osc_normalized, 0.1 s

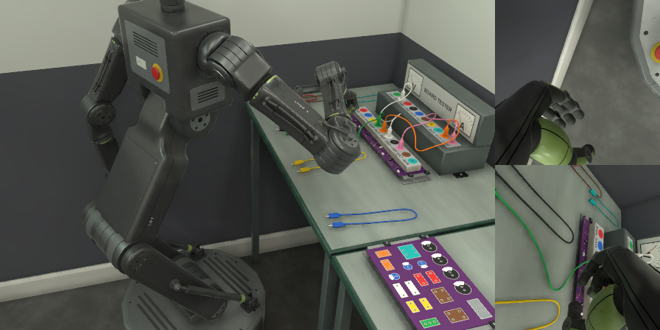R 447 -240 896, 15 -34 -93, 78 62 -10, 12, tips 17 28 106, 18 66 108, 6 44 75, -10 41 66, -21 39 60. L -161 304 439, -69 -32 -65, -40 -58 71, 36, tips 15 -21 124, 21 -72 126, 4 -73 125, -12 -73 122, -27 -75 109. Base. Camera -648 -1121 1668, 52 65 -55, 77 -63 -1

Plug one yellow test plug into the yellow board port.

[-0.065, 0.013, -0.027, 0.069, 0.062, 0.068, 0.74, 0.000, 0.000, 0.000, 0.000, 0.000, 0.000, 0.000, 0.000, 0.000, 0.000, 0.000, 0.000, 0.000, 0.000, 0.000, -0.002, -0.002, 0.000, 0.000, 0.000, 0.000, 0.24, 0.000, 0.000, 0.000, 0.000, 0.000, 0.000, 0.000, 0.000, 0.000, 0.000, 0.000, 0.000, 0.000, 0.000, 0.000, 0.000, 0.000, 0.000]
